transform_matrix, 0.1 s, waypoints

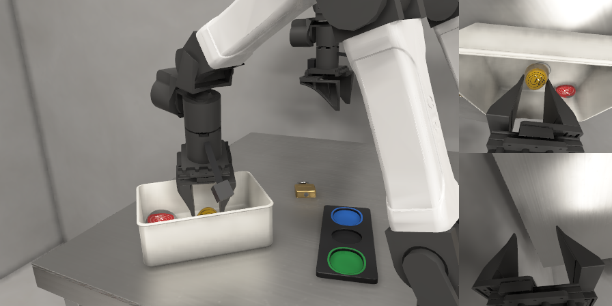R 396 -296 120, 0 -3 -100, -1 100 -3, 75. L 421 248 37, 18 -17 -97, 75 66 2, 41. Camera 40 694 338, 56 -76 -32, -81 -58 -5
right matrix: -1.000 -0.015 0.004 0.396 -0.015 0.999 -0.034 -0.296 -0.004 -0.034 -0.999 0.120; gripper: 0.075
left matrix: -0.638 0.748 0.185 0.421 0.728 0.664 -0.174 0.248 -0.252 0.024 -0.967 0.037; gripper: 0.041

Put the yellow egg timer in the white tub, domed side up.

left matrix: -0.637 0.748 0.187 0.422 0.728 0.663 -0.175 0.249 -0.255 0.025 -0.967 0.023; gripper: 0.038
